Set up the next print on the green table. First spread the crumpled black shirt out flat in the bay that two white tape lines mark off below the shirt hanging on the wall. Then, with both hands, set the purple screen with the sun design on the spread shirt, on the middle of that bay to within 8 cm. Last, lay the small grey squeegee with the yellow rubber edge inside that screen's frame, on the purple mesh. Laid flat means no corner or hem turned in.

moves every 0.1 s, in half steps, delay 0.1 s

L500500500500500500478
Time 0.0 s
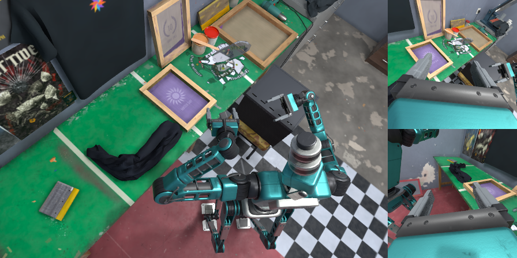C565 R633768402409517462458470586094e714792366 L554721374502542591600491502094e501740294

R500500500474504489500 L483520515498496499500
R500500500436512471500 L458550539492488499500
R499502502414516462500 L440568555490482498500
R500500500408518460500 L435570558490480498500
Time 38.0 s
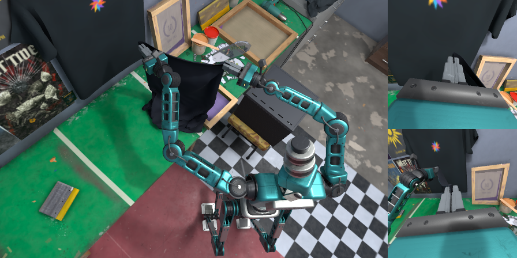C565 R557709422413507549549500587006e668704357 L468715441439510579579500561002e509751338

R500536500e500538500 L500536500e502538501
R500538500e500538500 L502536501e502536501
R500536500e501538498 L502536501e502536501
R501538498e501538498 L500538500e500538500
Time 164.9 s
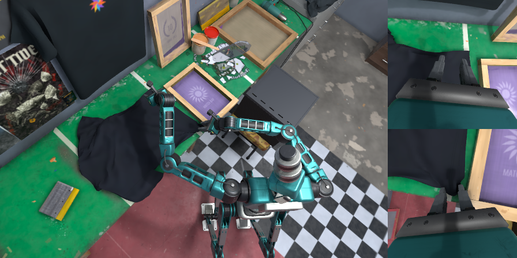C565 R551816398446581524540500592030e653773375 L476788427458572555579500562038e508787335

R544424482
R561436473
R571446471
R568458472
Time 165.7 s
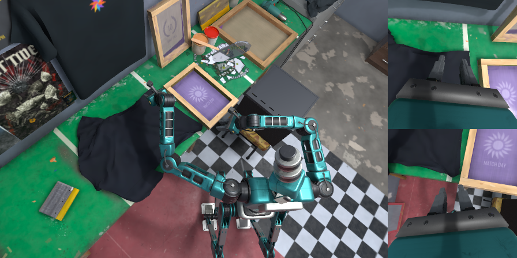C565 R570792389446581524540499592030e673758379 L476788427458572555579499562038e508787335

R517510542502504505538 L536518523498496499530
R534518585505508509500 L570536546496492498500
R542522604504508510500 L585544557496490498500
R539522599506508511500 L582542553497490497500
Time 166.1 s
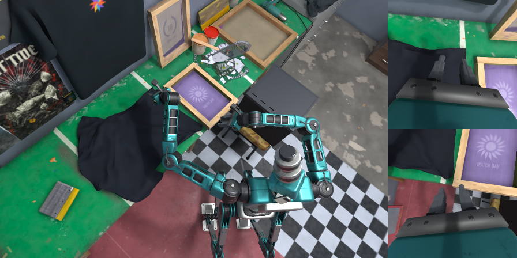C565 R574794399444579527542499591037e677761381 L484792432457573552577500564038e510788340

R540522597506510511500 L582542553497490497500
R542522597506510511500 L582542553496490498500
R539520599506508511500 L582542553496490498500
R539520599504508510500 L575540548497492497500e547496550
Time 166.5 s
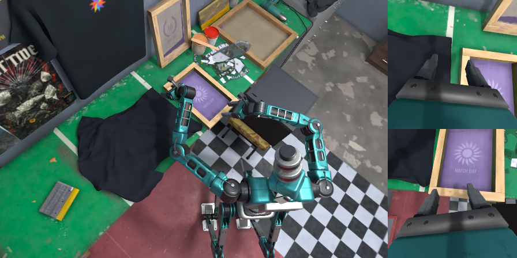C565 R584800423439572535549499587068e688771383 L505803446454576546571500571068e523792356

R540520597504510510500 L546524530498496499500e526492526
R540520597507510509500
R540520597507510509500
R537518589506508511500
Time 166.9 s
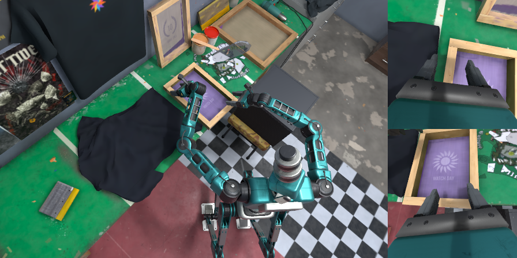C565 R593804445437565542555500584068e690778384 L513807451453576544569501573068e527791359

R523512555504506506500 L500502500
hold
R500498500502500501500
hold
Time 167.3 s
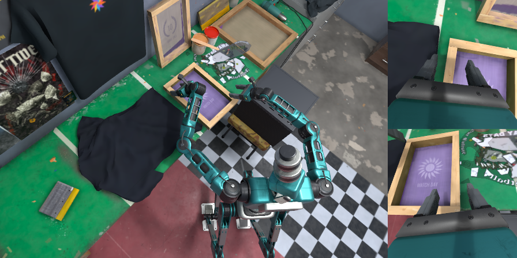C565 R598806455436562545558500582068e690781384 L513807451453576544569501573068e527791359

R500500500
R497504501 L498504499
R491530507 L493530506501498498500
R486558514 L488558512
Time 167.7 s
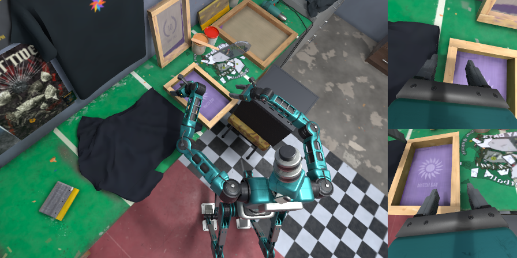C565 R598807455436562545558500582068e690781384 L513807451453576544569501573068e526791359

R486562512 L491564511
R493550506 L496552505
R497542501 L499542502
R499540502 L499538502
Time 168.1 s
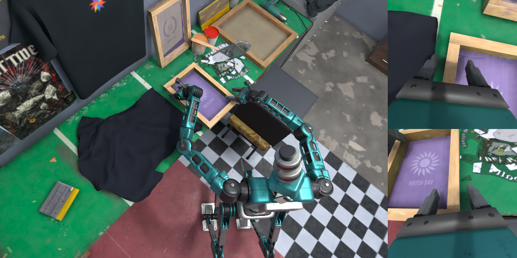C565 R595820457436562545557500582068e686788383 L511821453453577544568500573068e527797358

R500522500 L500522500
R503512499
R503512499
R503512499499498497460 L500500500501500498460
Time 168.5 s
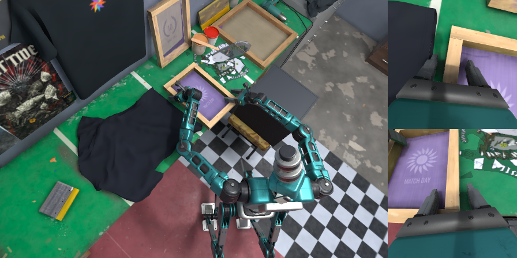C565 R595823458435561545558501582068e685789383 L511825453453577544568500573068e527798358

R503512499501498498460 L499500502500500500460
R503510499502498496460 L499500502500500500460
R507510503502500496460 L502500501500500500460
R504508502501500498460 L500502500500500500460
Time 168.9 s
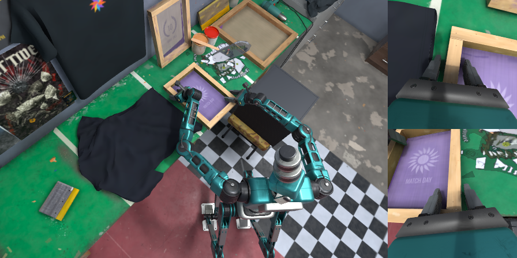C565 R595823457435561545557501582049e685790383 L511825453453577544568499573049e527798358

R501506498501498498460 L500500500500500500460
R499506497501498498490
R499506497501496498490
R499506497501496498490 L499500502
